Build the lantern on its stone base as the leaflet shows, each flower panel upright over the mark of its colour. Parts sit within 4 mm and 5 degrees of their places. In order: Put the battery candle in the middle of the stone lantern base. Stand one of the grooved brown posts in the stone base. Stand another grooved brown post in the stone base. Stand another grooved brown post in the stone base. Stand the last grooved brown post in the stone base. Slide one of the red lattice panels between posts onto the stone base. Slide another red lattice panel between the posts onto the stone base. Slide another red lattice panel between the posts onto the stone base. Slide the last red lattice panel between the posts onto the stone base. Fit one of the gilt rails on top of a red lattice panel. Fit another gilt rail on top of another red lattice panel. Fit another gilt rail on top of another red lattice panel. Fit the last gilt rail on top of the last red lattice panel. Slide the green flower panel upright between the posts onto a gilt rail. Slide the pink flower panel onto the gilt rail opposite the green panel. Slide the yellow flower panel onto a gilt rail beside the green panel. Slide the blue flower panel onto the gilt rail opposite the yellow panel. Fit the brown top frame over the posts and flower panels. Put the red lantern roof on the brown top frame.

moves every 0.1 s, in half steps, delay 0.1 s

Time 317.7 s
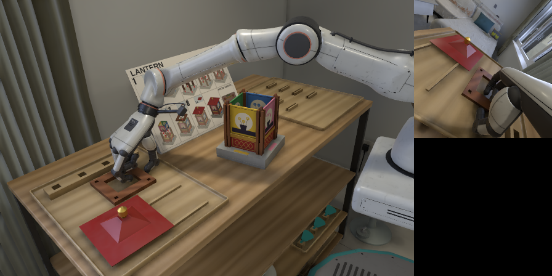C529 R438644457499600499429498430025t523534654i524599656m509562606r486557594l470555585e552548453

Rt499500500
hold
Ri500501501
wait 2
Rt501504500i500498500
Rt501506500i500495500
hold
Ri501495500
Rt500502500i500495500
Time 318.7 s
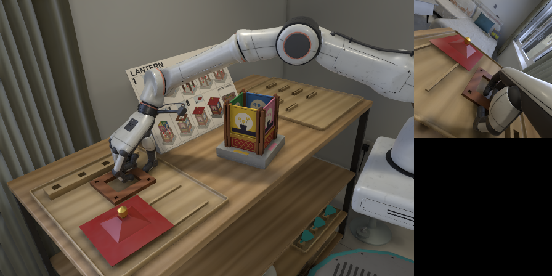C529 R438644457499600499429498430017t524539655i524594656m509562606r486557594l470555585e552548453

hold
Rt500497500i501495500
Ri501495500
hold
Rt500503499i500499499m500500499
